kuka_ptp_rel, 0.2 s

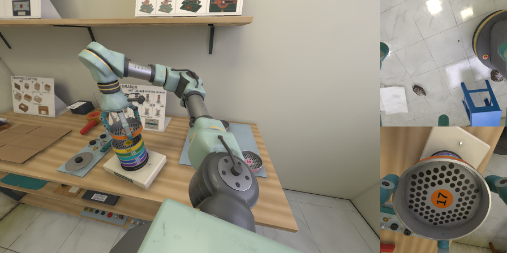R joints 107 63 -83 104 -132 141 84, 436 -373 250, 0 -1 -100, 10 100 -1, 113, tips 0 -68 147, 56 31 147, -54 30 147. L joints 21 120 -25 115 -93 92 -90, 282 518 214, 0 1 -100, 30 -95 -1, 142, tips 0 82 147, 71 -41 147, -71 -41 147. Torso joints 304. Base. Head -70 37. Camera 54 -81 554, 27 -75 -60, -94 -34 0

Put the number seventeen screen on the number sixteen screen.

R: PTP_REL {A1 -3.05, A2 -0.32, A3 1.25, A4 0.99, A5 0.26, A6 -2.42, A7 2.67}
R: GRIP(98.2)
L: PTP_REL {A1 0.12, A2 0.04, A3 -0.11, A4 0.05, A5 0.02, A6 -0.02, A7 -0.01}
